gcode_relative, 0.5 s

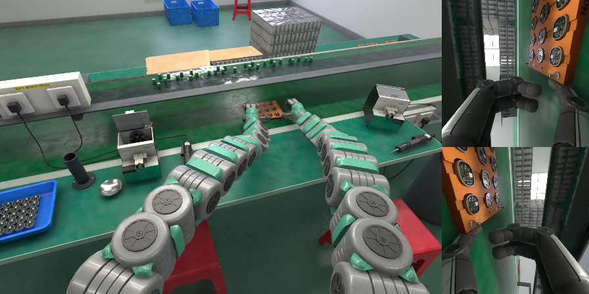R 1072 -270 76, 95 28 -13, 12 5 99, 26, tips 0 -64 146, 12 -21 106, -12 -21 106. L 1026 -80 75, 99 8 -14, -15 1 -99, 26, tips 0 64 146, 12 21 107, -12 21 107. Camera 32 4 749, 72 4 -69, 5 -100 0

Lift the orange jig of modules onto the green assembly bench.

T1 G91 G1 X-47.6 Y11.2 Z1.4 A-0.4 B0.2 C-9.8 S28.7
T2 G91 G1 X-17.1 Y19.2 Z1.4 A0.0 B0.1 C-2.9 S28.6
